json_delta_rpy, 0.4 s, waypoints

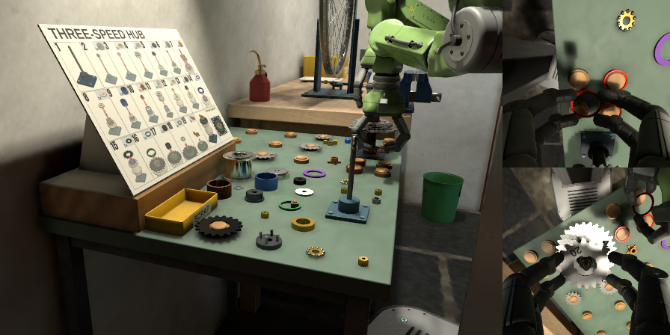R 256 0 947, 0 0 -100, 8 100 0, 61, tips 19 -38 146, 18 38 146, -18 38 146, -18 -40 146. L 174 122 851, 0 0 -100, 93 38 0, 24, tips 18 20 131, 18 -20 130, -18 -17 130, -18 18 131. Base. Camera -244 1046 1111, 64 -71 -30, -74 -67 1

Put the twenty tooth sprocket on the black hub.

{"right": {"position": {"x": -0.7, "y": 0.2, "z": -1.4}, "rotation": {"roll": -0.1, "pitch": 0.1, "yaw": 0.0}, "grip": 0.36, "thumb": {"thumb_x": -0.3, "thumb_y": 11.9, "thumb_z": -2.0}, "index": {"index_x": 0.0, "index_y": -19.8, "index_z": -3.2}, "middle": {"middle_x": 0.0, "middle_y": -18.9, "middle_z": -4.0}, "ring": {"ring_x": 0.0, "ring_y": 23.0, "ring_z": -4.1}}, "left": {"position": {"x": 0.1, "y": 0.4, "z": -0.4}, "grip": 0.08, "thumb": {"thumb_x": 0.0, "thumb_y": -3.8, "thumb_z": -1.5}, "index": {"index_x": 0.0, "index_y": 5.0, "index_z": -2.1}, "middle": {"middle_x": 0.0, "middle_y": 5.0, "middle_z": -2.0}, "ring": {"ring_x": 0.0, "ring_y": -3.8, "ring_z": -1.3}}}
